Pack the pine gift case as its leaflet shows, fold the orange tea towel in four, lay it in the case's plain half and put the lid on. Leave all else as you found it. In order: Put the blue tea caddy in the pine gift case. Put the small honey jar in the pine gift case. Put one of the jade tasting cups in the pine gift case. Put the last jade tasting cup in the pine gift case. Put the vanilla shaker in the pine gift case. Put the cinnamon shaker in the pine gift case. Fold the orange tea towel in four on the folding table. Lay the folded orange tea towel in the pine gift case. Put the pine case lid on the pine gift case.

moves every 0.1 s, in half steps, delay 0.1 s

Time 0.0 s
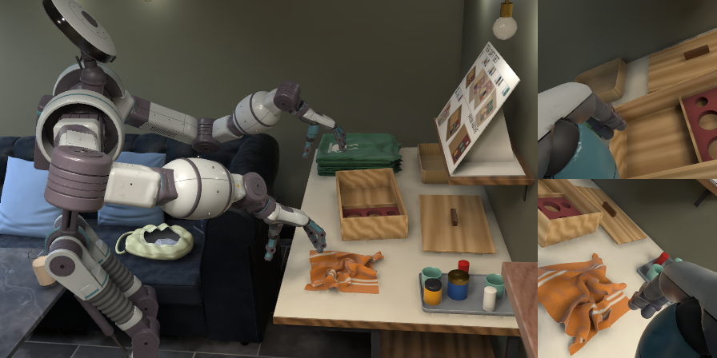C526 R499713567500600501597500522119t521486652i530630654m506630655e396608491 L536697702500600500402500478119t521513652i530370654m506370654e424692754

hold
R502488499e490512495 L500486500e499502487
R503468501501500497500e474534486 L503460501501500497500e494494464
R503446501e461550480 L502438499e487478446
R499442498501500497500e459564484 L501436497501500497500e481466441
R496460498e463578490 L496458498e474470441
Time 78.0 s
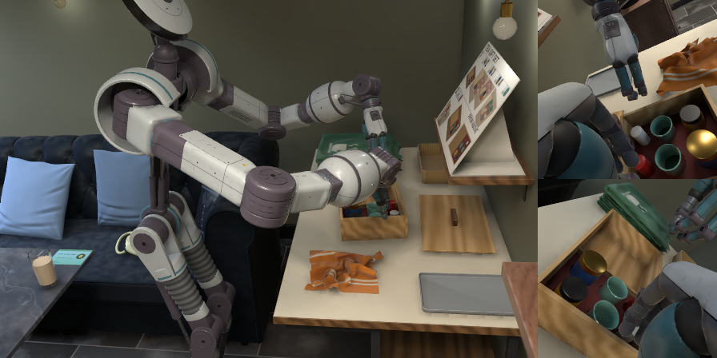C526 R573722627516599503511495599033t521531653i530585655m505585654e485646524 L578701687501600501481500598006t522455652i530430654m506427654e490691767

R473506427502522506500t500508500i500494500m500492500e448490448 L427528423
R478506436502530506500t500510500i500494500m500490500e451486453 L429526422
R480508439502536506500t500504500i500494500m500495500e453484456 L427524423
R480512442502540506500t500503500i500495500m500496500 L427528423
R481510444502540506500i500497499m500499500 L429526422
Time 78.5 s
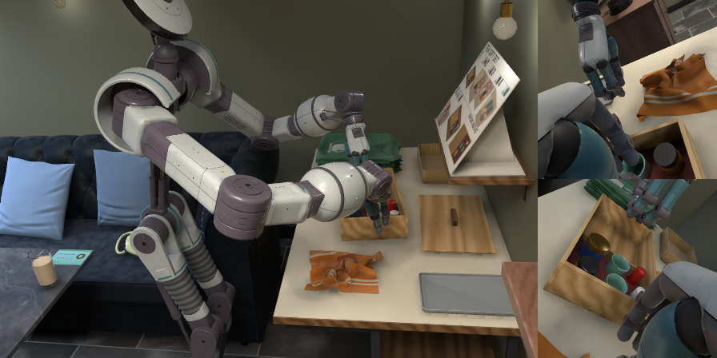C526 R566724606512599501535495594014t522540653i530575655m505575654e469643508 L557709665501600501481500598010t522457653i530427655m506427655e482702761

R480510442500538504500t500506498i500496498m500498499 L428528425500494500500
R480512442502538506500t500502500i500499500m500499500 L428532425500486500500
R481512444503538505500t500503499i500498500 L430534428498476501500e454550458
R481510444503538505500t501506498i500495499m500498499 L434534430498468501500e447554451
R480512442500538504500t500499500i500501500m501500500 L439536434500464500500
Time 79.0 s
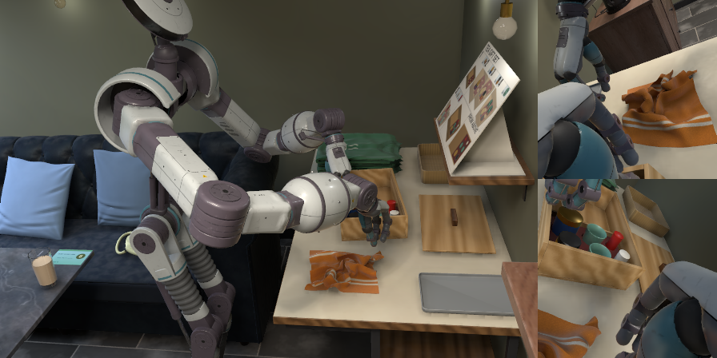C526 R561727591506600500565496576008t522544652i530572654m505573654e457642500 L539717646500600500469500595010t522457653i530427655m506427655e472713751

R480510442500540504500t500497501 L444536438500464500500
R480512442502540506500m500501501 L446536442500462500500
R480512446502536506500e460500483 L446534445499462498500
R486508456500528504500e470498486 L449530447501466497500
R491504470501520502500e480498491 L455528453502470499500
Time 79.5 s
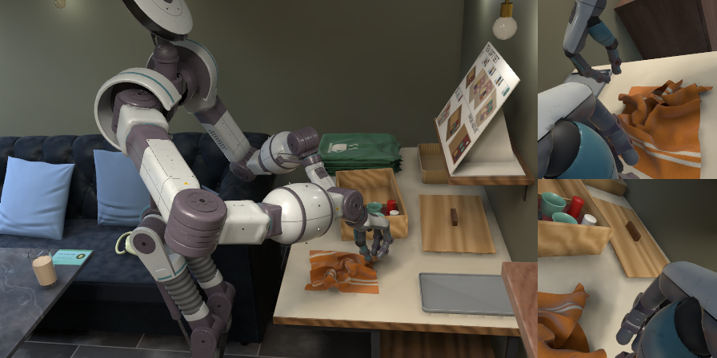C526 R555730578501600500585499552010t522543653i530573654m506573654e448642495 L526725631499600500442500581010t522457653i530427655m506427655e461722740

R493506485 L467522467500478500500
R500502496498504501500 L480514480500486500500
L492506491502492499500
hold
L500502500500500500500
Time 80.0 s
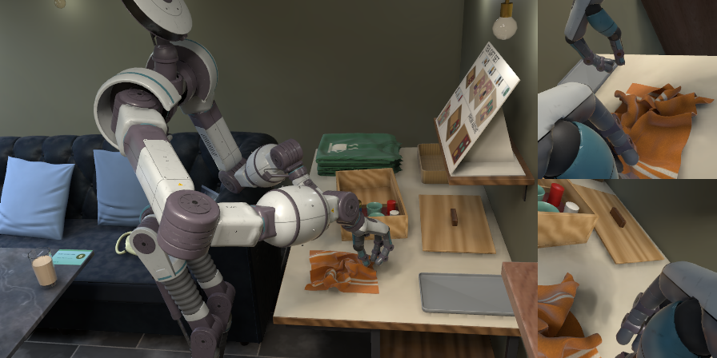C526 R554730574500600500590500543010t522542653i530573654m506573654e445642494 L518730624500600500428500569010t522457653i530427655m506427655e451728730

hold
hold
R500510500 L501510502
R500524500 L501524502
R500548500 L500548500
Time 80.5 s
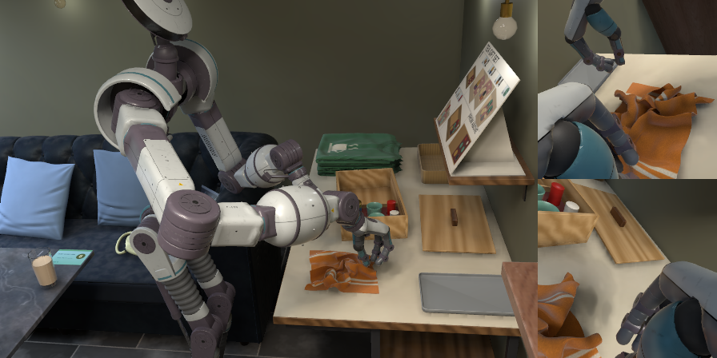C526 R554731574500600500590500544010t522542653i530573654m506573654e445642494 L518730624500600500428500570010t522457653i530427655m506427655e451728731

R500562500 L499564498
R500574500 L499572498
R500572500 L500570500
R500560500 L500558500
R500544500e505516508 L500546500
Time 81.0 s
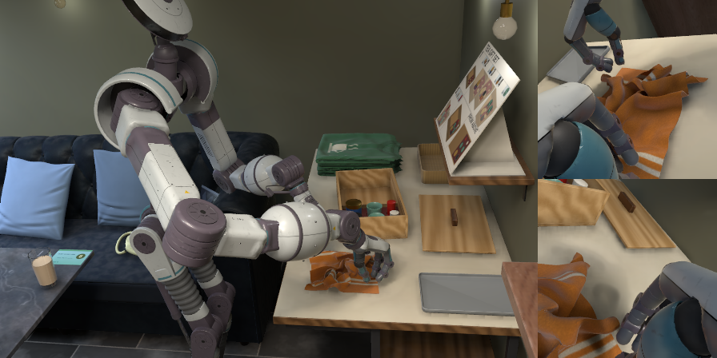C526 R554746574499600500590501544010t522542653i530573654m506573654e447650497 L518746623499600501428499570010t522457653i530427655m506427655e445729734

R499530498 L500530500
R500522500 L501524502
L499520503
R499520498
Rt500500501i501502501 Lt500501501
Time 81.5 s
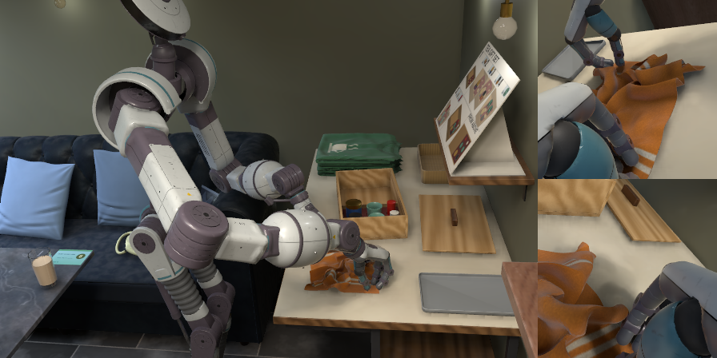C526 R554752574500600500590500544009t521543653i529572654m506573654e448652499 L518752623500600499428501570008t521456653i530427654m506428654e442728735

Lm500498501
R499518498 Lt500502501
R501514497 L503514501i500499501
R503508493 L503508501
R508506479i500503501 L498506508500502500500t500504501
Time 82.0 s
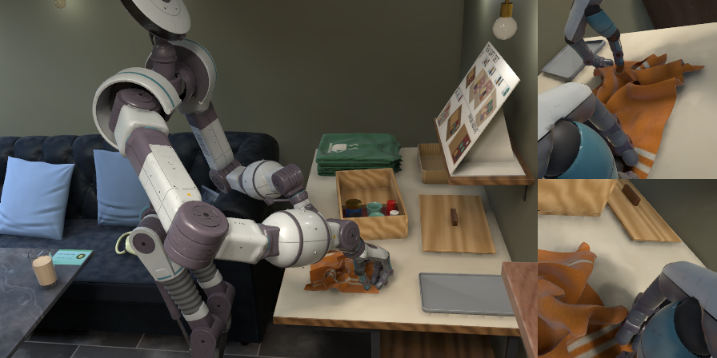C526 R554752574500600500590500544008t521544653i530572654m506573654e448652498 L518752624500600500428500570008t521455653i530427654m506427654e442729735

R515506460500502500500 L493508514m499498501
R519506445499504498500t500498500 L490508518503504501500
R519506440500504500500 L489508519503504501500
R520506438500506500500t499498500 L488508522501504502500
R518506439e498484494 L487508525501504502500
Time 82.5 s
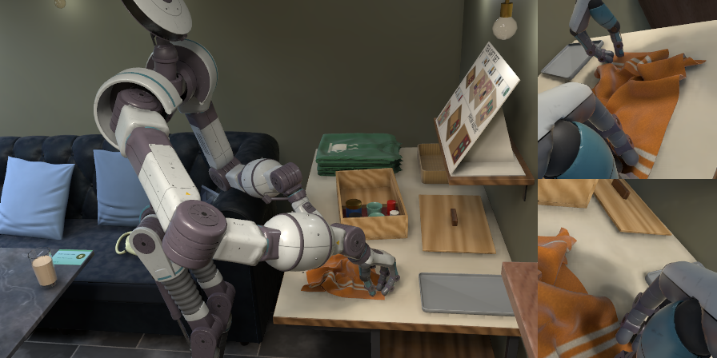C526 R558752565500600500591500542010t522543653i530573655m506573654e447650497 L516751626501600500430501571011t521457653i530427655m505426655e441728739

R517506444498504501500 L491508523501504502500i501499499
R514506448498504501500 L491508520501504502500t501502500m501500500
R512506459 L494508516
R508506469500502500500i499502501 L496506512501502502500i500501500
R504498483 L497500507t500502500i499499500
